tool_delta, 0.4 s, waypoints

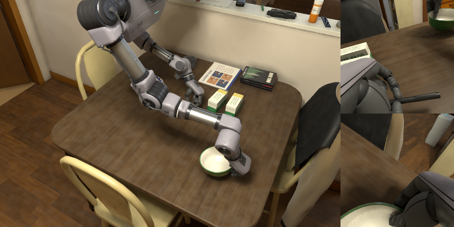R 256 939 729, -21 91 37, 92 30 -23, 0, tips 14 40 124, 21 53 126, 5 53 124, -11 49 122, -29 49 110. L 114 975 1145, -19 92 -35, -88 0 47, 0, tips 15 -35 107, 21 -52 110, 5 -44 65, -11 -40 58, -27 -38 53. Base. Camera 1752, 0 67 75, 100 0 0

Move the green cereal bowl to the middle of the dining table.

R469483437498503508500t506537479i498478489m500491495r500495497l500500500 L526499444500500500501t502490496i499511493m500499497r500497498l500498498 B500500500
